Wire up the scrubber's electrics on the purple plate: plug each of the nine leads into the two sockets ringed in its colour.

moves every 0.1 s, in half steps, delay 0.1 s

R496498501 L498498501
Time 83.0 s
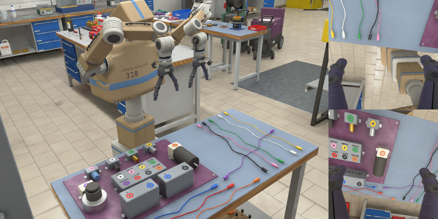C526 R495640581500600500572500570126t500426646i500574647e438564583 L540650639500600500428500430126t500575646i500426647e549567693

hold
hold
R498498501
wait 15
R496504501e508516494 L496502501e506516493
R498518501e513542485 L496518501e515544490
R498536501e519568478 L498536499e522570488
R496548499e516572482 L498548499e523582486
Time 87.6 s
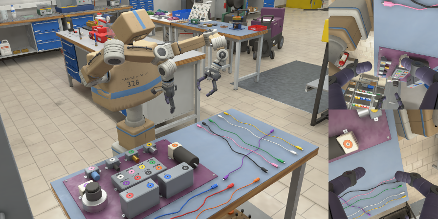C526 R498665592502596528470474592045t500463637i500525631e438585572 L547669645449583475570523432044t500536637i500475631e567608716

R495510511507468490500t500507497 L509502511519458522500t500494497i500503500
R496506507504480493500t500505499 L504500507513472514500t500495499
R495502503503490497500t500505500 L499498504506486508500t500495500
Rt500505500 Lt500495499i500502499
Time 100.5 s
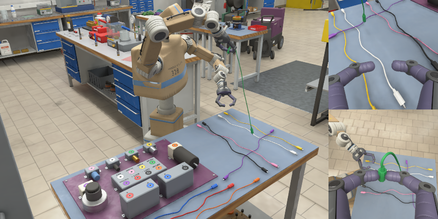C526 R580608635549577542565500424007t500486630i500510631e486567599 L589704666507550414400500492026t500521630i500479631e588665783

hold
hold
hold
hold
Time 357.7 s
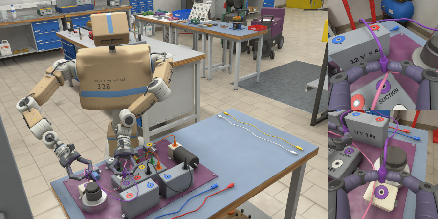C526 R407700504571550450442500418007t500487630i500510630e325652584 L446702506507541409400500492007t500514630i500490630e486637585

R501494502 L503496503
hold
hold
L503496503
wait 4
R498504506495500496500 L502504509
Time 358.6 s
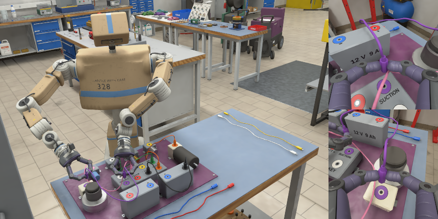C526 R407699504571550450442500418007t500487630i500510630e325652584 L446702506507541409400500492007t500514630i500490630e486636585

R495514509490500491500 L504512516501500498500
R490524512484500485500t500515491i500476480 L503524520t500488493i500519488
R490530512480500482500 L503532520501500498500
R493528508485502487500t500516490i500474478 L502530515
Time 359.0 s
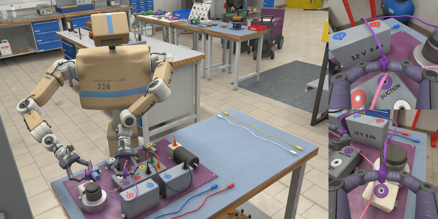C526 R406702505574543448443499418007t500487630i500510630e323657587 L446705508508541409400501492007t500514630i500490630e486638586

R498524506 L504522509
R501516502t500517489i500473476 L503514503
R501514502 L503512503
R501506502i500473477 L501508502
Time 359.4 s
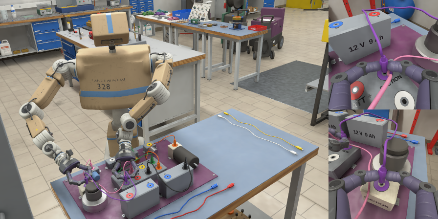C526 R405708505575535445442497419007t500487630i500510630e324663590 L446710509508541409400501492007t500513630i500490631e484641586

R501504502t500518488i500472475 L501504502t500486492i500521486
R501502502t500520486i500470471 Lt500484490i500524483
Rt500522484i500467468 Lt500482487i500527479
Ri500467467 L503502503t500480485i500530475
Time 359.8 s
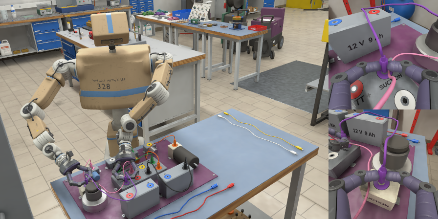C526 R405709505575535445442497419006t500487630i500510630e324663590 L446711509508541409400501492007t500513630i500490631e484642587

Lt500478483i500533471
Lt500476481i500535468
hold
Lt500475480i500535467
